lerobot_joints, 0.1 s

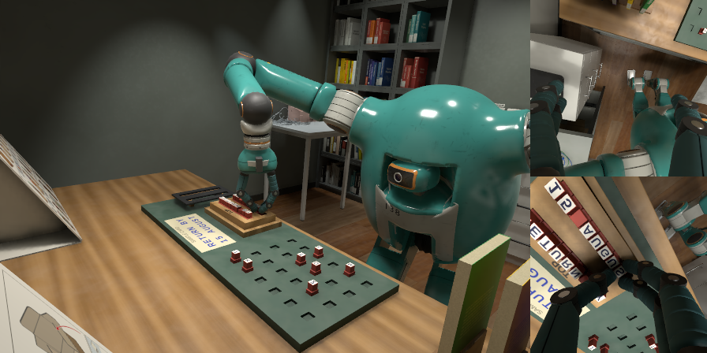R joints 142 95 -117 128 -74 74 98, 392 -284 63, -7 2 -100, -72 69 6, 3, tips 0 -11 145, 12 12 147, -12 6 145. L joints 150 97 -72 118 -46 115 -26, 329 277 321, 0 -1 -100, -1 -100 1, 126, tips 0 75 145, 12 -74 147, -12 -74 147. Torso joints 366. Base. Camera 1002 219 376, -75 -60 -29, -63 77 4
{"right_j1.pos": 142.1, "right_j2.pos": 94.8, "right_j3.pos": -116.5, "right_j4.pos": 128.2, "right_j5.pos": -74.4, "right_j6.pos": 73.9, "right_j7.pos": 98.0, "right_grip.pos": 3, "right_thumb_x.pos": 0.0, "right_thumb_y.pos": -10.9, "right_thumb_z.pos": 145.0, "right_index_x.pos": 11.5, "right_index_y.pos": 12.5, "right_index_z.pos": 147.0, "right_middle_x.pos": -11.5, "right_middle_y.pos": 6.3, "right_middle_z.pos": 144.9, "left_j1.pos": 150.2, "left_j2.pos": 96.6, "left_j3.pos": -72.5, "left_j4.pos": 118.1, "left_j5.pos": -46.3, "left_j6.pos": 114.8, "left_j7.pos": -25.6, "left_grip.pos": 100, "left_thumb_x.pos": 0.0, "left_thumb_y.pos": 75.1, "left_thumb_z.pos": 145.4, "left_index_x.pos": 11.5, "left_index_y.pos": -74.0, "left_index_z.pos": 146.5, "left_middle_x.pos": -11.5, "left_middle_y.pos": -74.1, "left_middle_z.pos": 146.5, "t1.pos": 366.4, "forward.pos": 0.0, "left.pos": 0.0, "turn_left.pos": 0.0}

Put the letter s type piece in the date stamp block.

{"right_j1.pos": 142.2, "right_j2.pos": 94.8, "right_j3.pos": -116.5, "right_j4.pos": 128.2, "right_j5.pos": -74.4, "right_j6.pos": 73.9, "right_j7.pos": 98.1, "right_grip.pos": 0, "right_thumb_x.pos": 0.0, "right_thumb_y.pos": -8.9, "right_thumb_z.pos": 144.0, "right_index_x.pos": 11.5, "right_index_y.pos": 8.5, "right_index_z.pos": 145.0, "right_middle_x.pos": -11.5, "right_middle_y.pos": 6.2, "right_middle_z.pos": 145.0, "left_j1.pos": 150.2, "left_j2.pos": 96.6, "left_j3.pos": -72.5, "left_j4.pos": 118.1, "left_j5.pos": -46.3, "left_j6.pos": 114.8, "left_j7.pos": -25.6, "left_grip.pos": 100, "left_thumb_x.pos": 0.0, "left_thumb_y.pos": 75.2, "left_thumb_z.pos": 145.4, "left_index_x.pos": 11.5, "left_index_y.pos": -74.0, "left_index_z.pos": 146.5, "left_middle_x.pos": -11.5, "left_middle_y.pos": -74.1, "left_middle_z.pos": 146.5, "t1.pos": 366.5, "forward.pos": 0.1, "left.pos": 0.0, "turn_left.pos": 0.0}
